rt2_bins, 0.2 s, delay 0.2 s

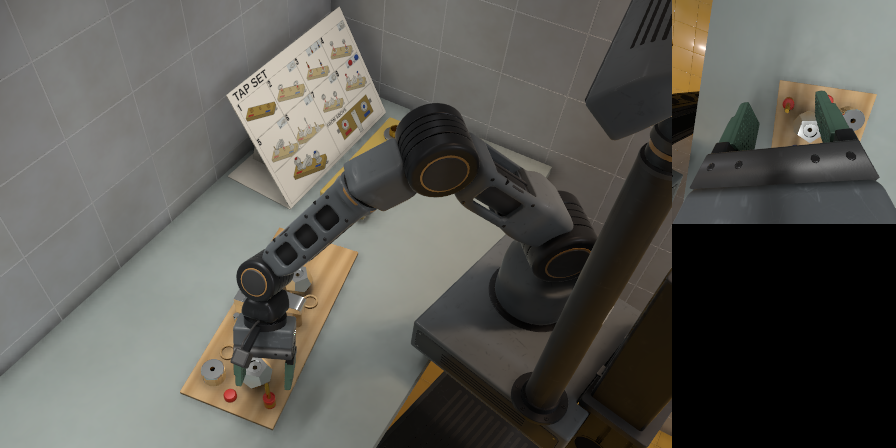R 293 447 961, -30 38 -87, 77 64 1, 71. Base. Camera -149 724 1938, 46 -47 -76, -71 -70 0

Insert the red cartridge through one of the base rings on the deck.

0 128 127 115 128 128 128 172 128 128 128
